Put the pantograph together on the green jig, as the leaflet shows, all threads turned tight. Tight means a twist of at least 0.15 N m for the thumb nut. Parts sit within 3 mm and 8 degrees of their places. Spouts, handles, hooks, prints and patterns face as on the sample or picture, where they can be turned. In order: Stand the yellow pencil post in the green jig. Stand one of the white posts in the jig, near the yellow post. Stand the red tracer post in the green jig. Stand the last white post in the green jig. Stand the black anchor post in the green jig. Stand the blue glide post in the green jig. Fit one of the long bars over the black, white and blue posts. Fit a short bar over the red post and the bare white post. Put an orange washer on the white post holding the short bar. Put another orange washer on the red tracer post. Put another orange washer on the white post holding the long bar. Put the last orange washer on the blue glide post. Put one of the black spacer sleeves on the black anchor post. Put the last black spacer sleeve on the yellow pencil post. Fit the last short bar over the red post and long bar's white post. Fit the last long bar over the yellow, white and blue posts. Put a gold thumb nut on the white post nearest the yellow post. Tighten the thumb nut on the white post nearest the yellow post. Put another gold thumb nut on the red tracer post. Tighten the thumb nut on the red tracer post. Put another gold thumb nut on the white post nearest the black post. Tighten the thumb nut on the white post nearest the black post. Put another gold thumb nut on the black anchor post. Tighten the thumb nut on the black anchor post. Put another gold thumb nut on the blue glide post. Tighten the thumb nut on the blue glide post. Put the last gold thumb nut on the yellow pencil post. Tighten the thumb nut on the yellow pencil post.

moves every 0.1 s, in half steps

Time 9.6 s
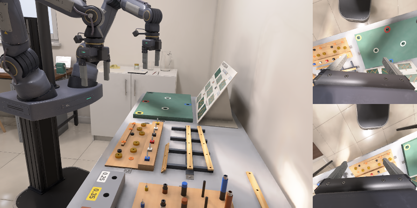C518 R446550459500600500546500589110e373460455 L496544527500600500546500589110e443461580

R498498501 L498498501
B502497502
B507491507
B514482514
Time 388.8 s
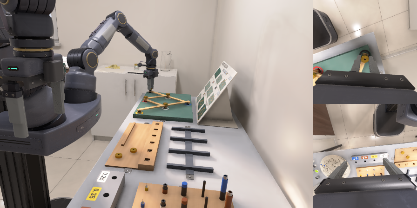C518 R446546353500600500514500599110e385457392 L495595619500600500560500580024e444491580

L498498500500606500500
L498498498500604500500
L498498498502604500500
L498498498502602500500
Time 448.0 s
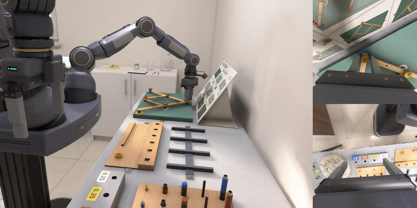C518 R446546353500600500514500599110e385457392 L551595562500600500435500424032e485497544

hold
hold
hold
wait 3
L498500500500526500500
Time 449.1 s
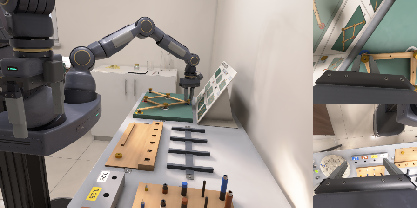C518 R446546353500600500514500599110e385457392 L551595562500600500405500470024e484498547

L498500500500606500500e489508528
L498500500500604500500
L498500500498604500500
L498500500500606500500
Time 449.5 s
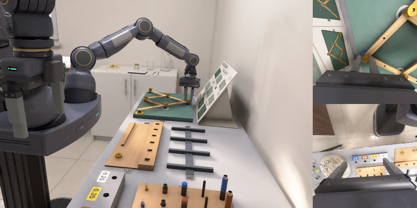C518 R446546353500600500514500599110e385457392 L551596562500600500412500547024e482500552

L498500500500606500500
L498500500500602500500
L498500500500606500500
L498500500500606500500
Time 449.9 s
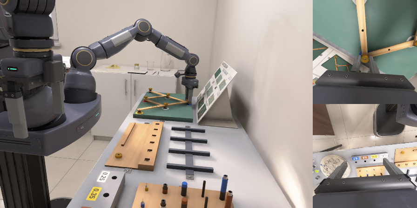C518 R446546353500600500514500599110e385457392 L551596562500600500462500593024e481501556

L498500500500604500500
L498500500500604500500e493516522
L498500500500604500500
L498500500500604500500
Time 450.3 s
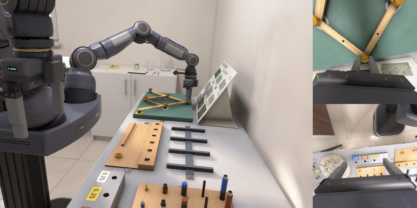C518 R446546353500600500514500599110e385457392 L551596562500600500549500587024e480504560

L498500500500604500500
L498500500500604498500
L498500502500600498500
L498500502500586500500
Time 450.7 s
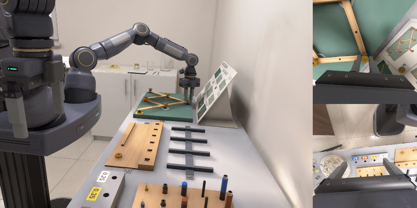C518 R446546353500600500514500599110e385457392 L551596562500600500596500529024e478506563

L498500500500574500500
L498500500500564500500
L498500500500564500500
L498500500502564500500e496512510
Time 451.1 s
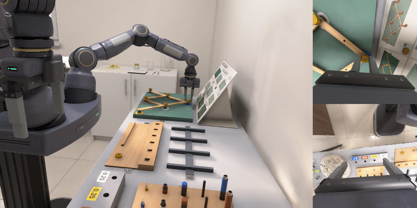C518 R446546353500600500514500599110e385457392 L551596562500600499598500478024e478507565

L498500500502562500500
L498500500500548500500
L498500500500530500500
L498500500500524500500
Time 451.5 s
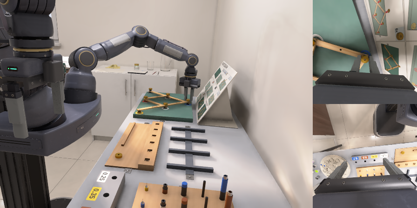C518 R446546353500600500514500599110e385457392 L551596563500600500584500446024e477509566

L498500500500522500500
L498500500500522500500
L496500500500522500500
L496500500500522500500
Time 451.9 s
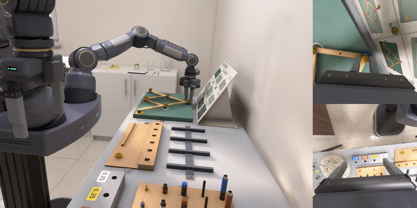C518 R446546353500600500514500599110e385457392 L551596562500600500575500434024e477510566

L498500500500522500500
L498500500500522500500
L498498500500520500500
L498498500500520500500
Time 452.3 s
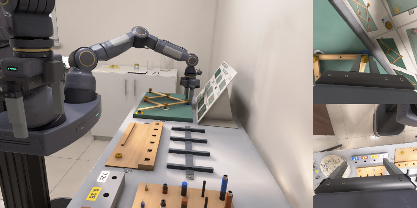C518 R446546353500600500514500599110e385457392 L551596562500600500564500423024e477510567

L498498500500520500500
L498498500500512500500
hold
hold
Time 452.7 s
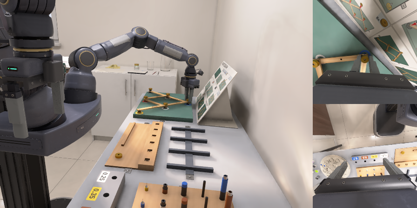C518 R446546353500600500514500599110e385457392 L551596562500600500555500416024e477510567

L498498500500522500500
L498498500500540500500
L498498500500530500500
hold
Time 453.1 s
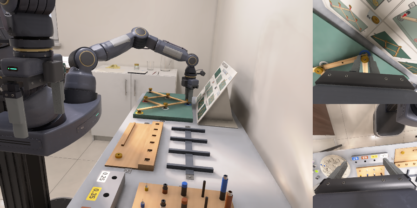C518 R446546353500600500514500599110e385457392 L551596562500600500540500408024e477511567

hold
L498498500500502498510
hold
hold
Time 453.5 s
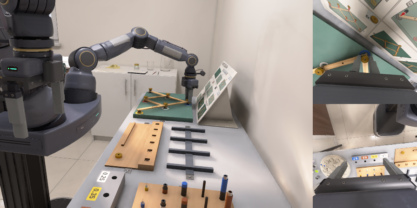C518 R446546353500600500514500599110e385457392 L551596562501600500538500407024e477511568

hold
hold
hold
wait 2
L498484500500496500500
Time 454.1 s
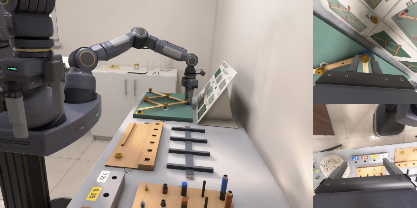C518 R446546353500600500514500599110e385457392 L551596562500600500538500407034e477511568

L496470496500492500503
L486464480500484500500
L477468459500476500500
L469476445500472500500e484464496
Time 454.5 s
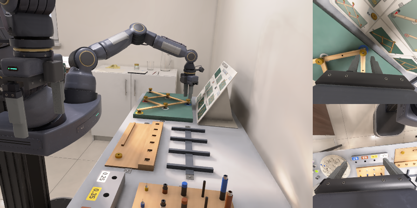C518 R446546353500600500514500599110e385457392 L549590559500600500546500411034e474504567

L463486437500470500500
L462494433500470500500
L460496431500470500500
L460498429500468500500
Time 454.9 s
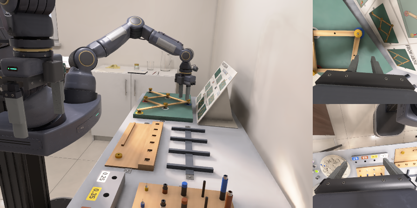C518 R446546353500600500514500599110e385457392 L541588546501600500564500423037e472497564

L460498431498466500500
L462498433498466502500
L462498431500466502500
L462500431500466500500
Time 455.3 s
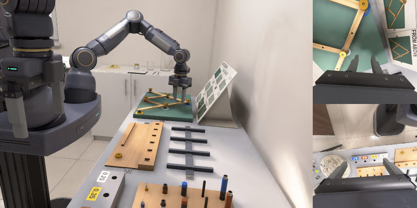C518 R446546353500600500514500599110e385457392 L532588529500600500583500445037e471490559

L462498433500466500500e501482478
L460498433500464500500
L462498431498464500500
L460498431498464500500
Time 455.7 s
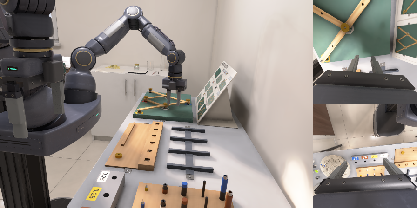C518 R446546353500600500514500599110e385457392 L524588514500600500595500468037e471486553

L462498433500464500500
L462500433500464500500
L462498433500464500500
L462498433500464500500
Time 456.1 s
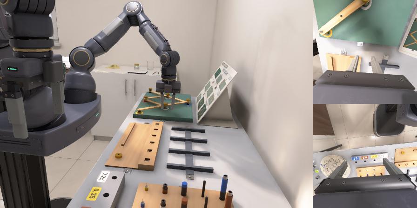C518 R446546353500600500514500599110e385457392 L517588501501600500600500492037e473482544

L462498433498464500500
L460500431498462502500
L462498431500462500500
L461498435500464500500
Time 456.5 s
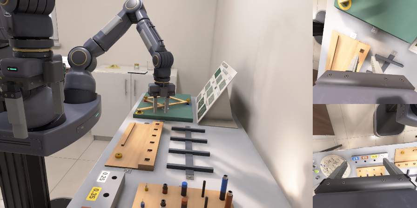C518 R446546353500600500514500599110e385457392 L508588486500600500598500520037e474479534

L460500433500464500500e511496454
L460500433500464500500
L462498433498464500500
L462498433498464500500
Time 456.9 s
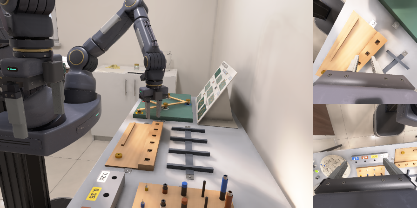C518 R446546353500600500514500599110e385457392 L499588469500600500588499548037e476477523

L462498433500464500500
L462500433500464500500
L462500433498464500500
L462498433498466500500
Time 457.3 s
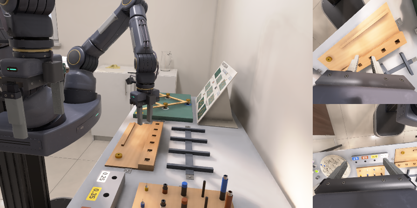C518 R446546353500600500514500599110e385457392 L491588454501600500571499570037e475476510

L460498433498466500500
L460498433500466500500
L461498435500468500500
L462498433498468500500
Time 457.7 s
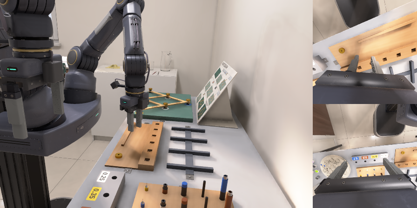C518 R446546353500600500514500599110e385457392 L483588439500600500552499586037e472476496

L462500433498468500500
L463508437500468500500e487514442
L463514437500470500500
L471526451498472500500
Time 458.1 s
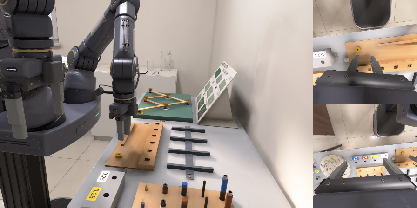C518 R446546353500600500514500599110e385457392 L476589426500600500532499595037e469479483

L479534468498472500500
L490532486498478500500
L494526496500484500500
L498516502500490500500
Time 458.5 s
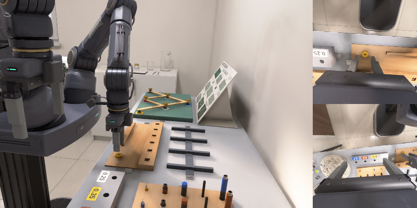C518 R446546353500600500514500599110e385457392 L472597420500600500513500599037e467482475

hold
hold
hold
hold
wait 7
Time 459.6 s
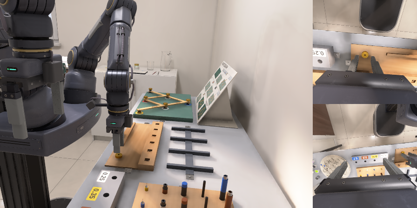C518 R446546353500600500514500599110e385457392 L472597420500600500511500599037e467482474

L498508502
L498518502
L498528502
L498530502
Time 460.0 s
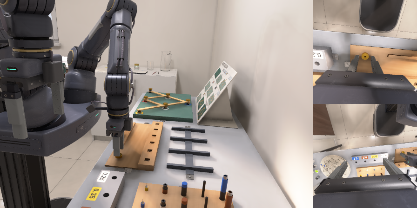C518 R446546353500600500514500599110e385457392 L472600420500600500511500599037e468484472

L498522502
L498512502
hold
L498500502
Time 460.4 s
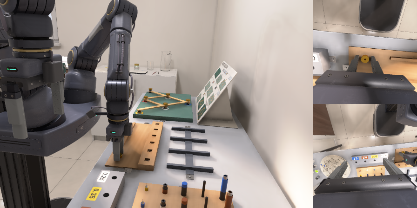C518 R446546353500600500514500599110e385457392 L472605420500600500511500599037e468486471

L498500502500500500463
hold
hold
L500498502
hold
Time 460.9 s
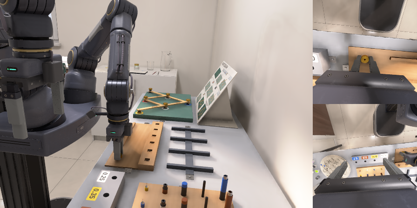C518 R446546353500600500514500599110e385457392 L472605420500600500511500599024e468486471

hold
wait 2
L498482502
L498464502
L498444508500492500500
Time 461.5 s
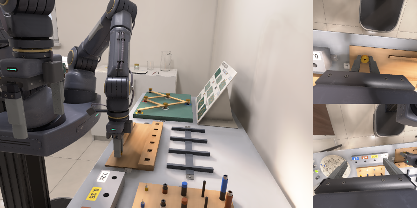C518 R446546353500600500514500599110e385457392 L472602420500600500511500599024e468484472

L500434518500484500500
L503438544500476500500
L506454570500470500500
L508474586500468500500e494462566
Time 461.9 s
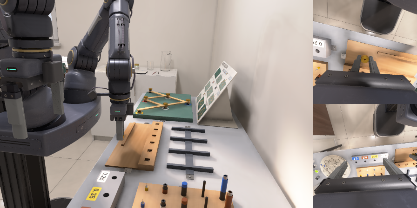C518 R446546353500600500514500599110e385457392 L473589429500600500494500600024e464474483

L508488592500468500500e495468564
L508498594500468500500
L508498592500466500500
L510498594500464500500
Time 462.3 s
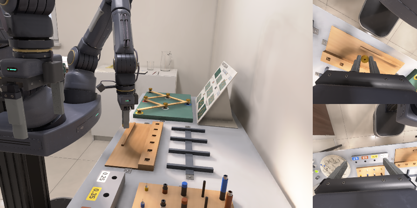C518 R446546353500600500514500599110e385457392 L475587448500600500470501595024e462468496

L510500594500464500500
L508500594502466500500
L508498594502464500500
L508498594500464500500
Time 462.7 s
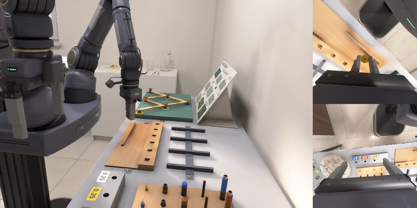C518 R446546353500600500514500599110e385457392 L477587468500600500445500584024e458463507

L508498594500464500500
L508500594500464500500
L508500592500466500500
L508498594502466500500
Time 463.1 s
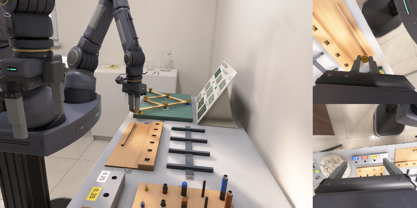C518 R446546353500600500514500599110e385457392 L479588486500600499427500568024e454461519

L510498592502466500500
L510500592500468500500
L508502592500470500500
L506506584502472500500e489502540
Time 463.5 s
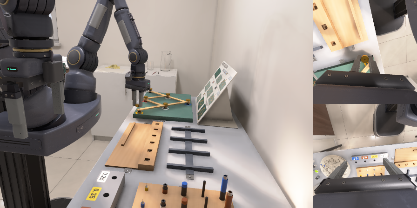C518 R446546353500600500514500599110e385457392 L481588509500600499411500546024e450460529

L506512574502472500500
L505518550500482498500
L501524524500488498500
L500516508502474500500
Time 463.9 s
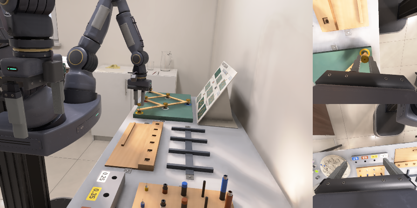C518 R446546353500600500514500599110e385457392 L482591520500600499405500533024e452462533

L498504502500454500500
L498498500500434500500
L498498500500418500500
L500500500500412500500
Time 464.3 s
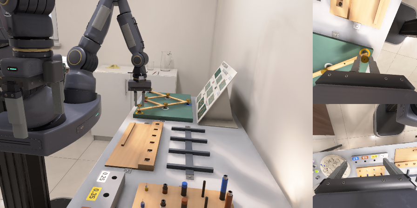C518 R446546353500600500514500599110e385457392 L482592520500600500401500484024e453462529

L498500500500414500500
L498498500500426500500
L498498500500442500500
L498500500500470500500
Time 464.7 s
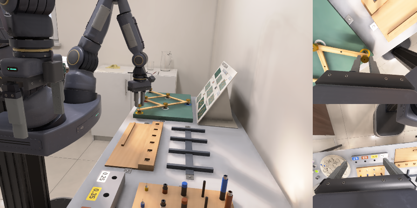C518 R446546353500600500514500599110e385457392 L482592520500600500424500435024e453461524

hold
L498498502
L498498502500500500500
hold
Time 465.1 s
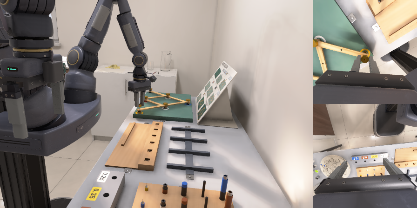C518 R446546353500600500514500599110e385457392 L482592520500600500427500431024e454461523

hold
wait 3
L500500500
L500504500
L498508500
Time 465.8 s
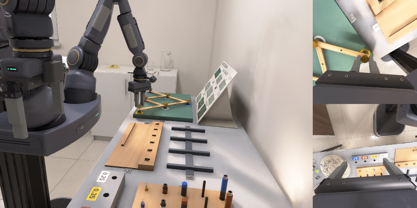C518 R446546353500600500514500599110e385457392 L483593520500600500427500431024e454462523

L498508502
L498508502
L498508500
L498504500
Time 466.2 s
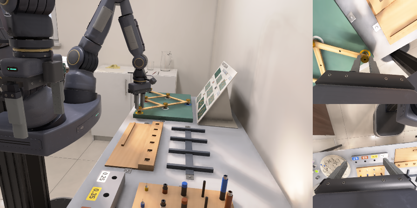C518 R446546353500600500514500599110e385457392 L483595520500600500427500431024e456463523

hold
hold
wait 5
L498500502500526498500
L498500502500556498500
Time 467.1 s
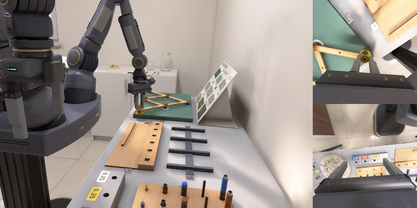C518 R446546353500600500514500599110e385457392 L483595520500600500419500442024e456463523

L500500502500580500500
L500500502500596500500
L500500502500604500500
L500500502500602500500
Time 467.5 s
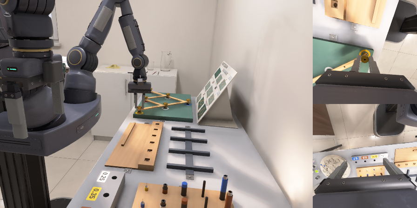C518 R446546353500600500514500599110e385457392 L483595520500600500400500500024e456463529

L500500502500604500500
L500500500500602498500
L500500500500606498500
L500500500500604500500
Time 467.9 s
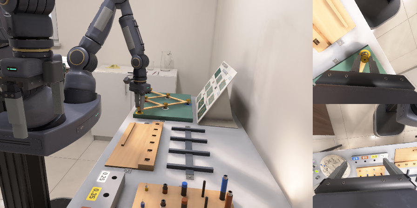C518 R446546353500600500514500599110e385457392 L483595520500600500437500577024e455465535

L500500500500604500500e499510534
L500500500500604498500
L500500500500606498500
L500500500500606500500
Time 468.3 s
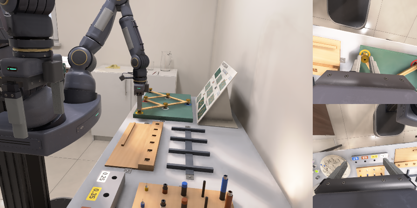C518 R446546353500600500514500599110e385457392 L483595520500600500501500600024e455466541

L500500500500602500500
L498500500500604500500
L498500500500604498500
L498500500500604498500
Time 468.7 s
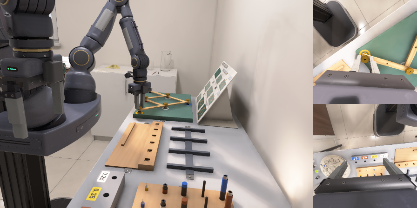C518 R446546353500600500514500599110e385457392 L483595520500600500577500563024e455468546

L498500500500604500500
L498500500500606500500
L498500500500604500500
L498500500500604500500
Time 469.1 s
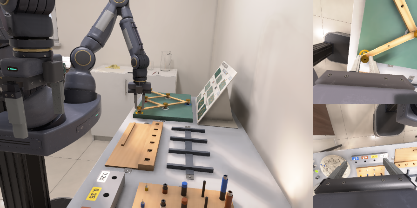C518 R446546353500600500514500599110e385457392 L483595520500600500599500490024e454470550

L498500500500606500500
L498500500500606498500
L498500502500604498500e497514524
L498500502500600500500
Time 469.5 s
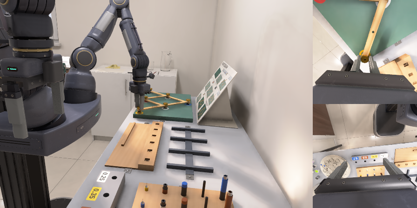C518 R446546353500600500514500599110e385457392 L483595520500600500569500428024e454472555

L498500502500584500500
L498500500500566500510
L498500500500538500508
hold
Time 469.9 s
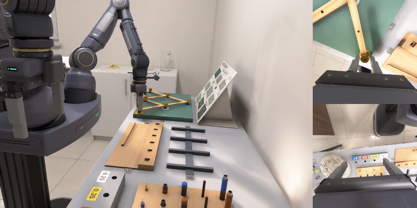C518 R446546353500600500514500599110e385457392 L483595520500600500526500404033e454474557

hold
L498500500500494500500
L500500500500474500500
L500498500500446500500
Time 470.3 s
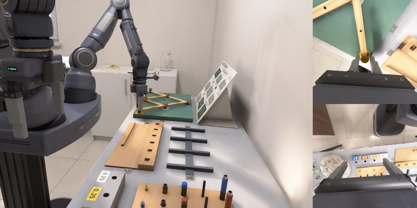C518 R446546353500600500514500599110e385457392 L482596520500600500533500406032e454474557

L500498500500420500500
L498498502500404500500
L498498500500398500500
L498498500500396500500
